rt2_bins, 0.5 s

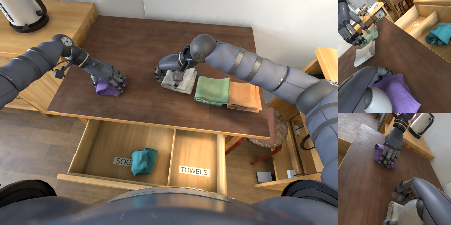R 519 6 886, -1 1 -100, 53 85 0, 50, tips 15 14 125, 21 79 125, 4 79 125, -13 80 122, -28 82 109. L 545 258 814, 0 0 -100, 16 99 0, 96, tips 15 14 122, 21 -103 125, 4 -104 125, -12 -103 122, -28 -103 103. Base. Head 0 62. Camera 115 0 1396, 47 0 -88, 0 -100 0

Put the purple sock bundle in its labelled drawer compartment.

0 128 128 128 128 128 128 121 128 128 128 128 128 128 128 128 128 128 128 128 128 128 128 128 128 127 128 128 128 77 128 111 129 128 138 127 128 137 128 128 138 128 129 129 129 128 128 128 128 128
